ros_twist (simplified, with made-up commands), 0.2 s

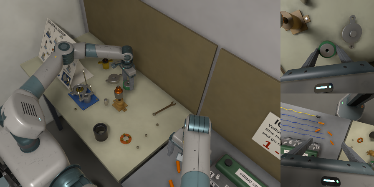R 424 -429 316, 0 0 -100, 0 100 0, 128. L 743 218 27, 0 0 -100, 25 97 0, 73. Base. Camera 11 -585 1202, 47 45 -76, 69 -72 1

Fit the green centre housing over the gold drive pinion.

right_twist: {linear: {x: 0.000, y: 0.000, z: 0.000}, angular: {x: 0.00, y: 0.00, z: 0.00}}
right_gripper: {position: 0.128}
left_twist: {linear: {x: -0.110, y: 0.068, z: 0.171}, angular: {x: 0.01, y: 0.01, z: 0.09}}
left_gripper: {position: 0.063}
cmd_vel: {linear: {x: 0.000, y: 0.000}, angular: {z: 0.00}}
